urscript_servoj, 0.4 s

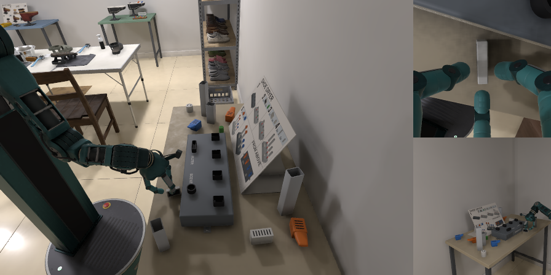R joints 9 17 90 46 -101 84, 514 28 47, 22 7 -97, 7 -100 -6, 31, tips 0 -24 152, 21 12 153, -20 12 153. Torso joints 668. Base. Camera 838 -426 689, -26 74 -62, 95 29 -6
servoj([0.1522, 0.2927, 1.5701, 0.8039, -1.7617, 1.4727])
rq_move(202)
set_thumb([0.000, -0.024, 0.152])
set_index([0.021, 0.012, 0.153])
set_middle([-0.020, 0.012, 0.153])
set_torso([0.668])
set_base([0.000, 0.000, 0.0000])

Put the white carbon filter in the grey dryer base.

servoj([0.1519, 0.2870, 1.5290, 0.7973, -1.7270, 1.4373])
rq_move(231)
set_thumb([0.000, -0.015, 0.152])
set_index([0.013, 0.007, 0.153])
set_middle([-0.012, 0.007, 0.153])
